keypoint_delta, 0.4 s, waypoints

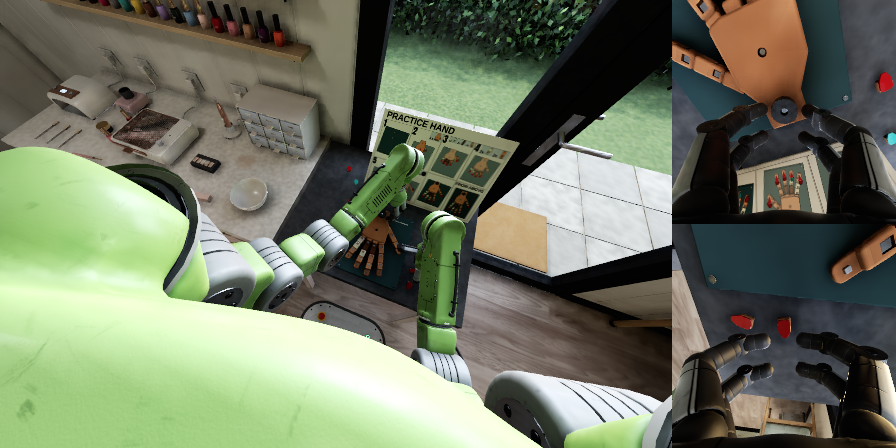R 278 727 190, 11 99 -12, 27 8 96, 25, tips 18 -21 130, 18 20 130, -18 20 131, -18 -20 130. L 181 709 408, 0 100 0, -71 0 70, 37, tips 18 27 147, 18 -26 147, -18 -26 146, -18 26 146. Base. Camera 760, 0 90 44, 100 0 0

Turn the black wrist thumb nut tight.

R500500500501500504498499496i500500500m500500499r500500500 L483500504482501449522501554t500501500i500500500m500500500r500500500 B500500500
